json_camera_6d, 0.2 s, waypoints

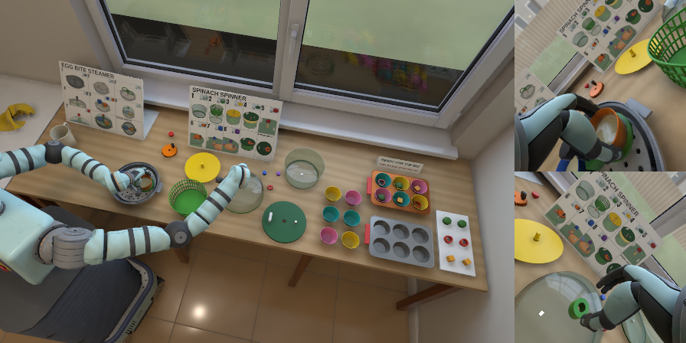R -67 27 1399, -4 51 86, 19 -84 51, 48, tips 13 9 105, 18 70 106, 3 69 105. L -491 45 1452, 1 46 89, -29 85 -44, 59, tips 13 -4 105, 18 -78 107, 4 -72 106. Base. Camera 1354, 3 -51 -86
{"right": {"position": [-0.067, 0.027, 1.399], "rotation": [-0.980, -0.185, 0.069, 0.194, -0.838, 0.510], "gripper": 0.048, "thumb": [0.013, 0.009, 0.105], "index": [0.018, 0.070, 0.106], "middle": [0.003, 0.069, 0.105]}, "left": {"position": [-0.491, 0.045, 1.452], "rotation": [0.957, 0.253, -0.143, -0.291, 0.849, -0.442], "gripper": 0.059, "thumb": [0.013, -0.004, 0.105], "index": [0.018, -0.078, 0.107], "middle": [0.004, -0.072, 0.106]}, "base": [0.000, 0.000, 0.000]}

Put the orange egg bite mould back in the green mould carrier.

{"right": {"position": [-0.068, 0.027, 1.399], "rotation": [-0.982, -0.177, 0.072, 0.189, -0.837, 0.514], "gripper": 0.047, "thumb": [0.013, 0.009, 0.105], "index": [0.018, 0.071, 0.106], "middle": [0.003, 0.069, 0.105]}, "left": {"position": [-0.491, 0.048, 1.457], "rotation": [0.957, 0.253, -0.143, -0.291, 0.849, -0.441], "gripper": 0.044, "thumb": [0.013, -0.009, 0.105], "index": [0.018, -0.079, 0.107], "middle": [0.003, -0.067, 0.104]}, "base": [0.000, 0.001, 0.000]}
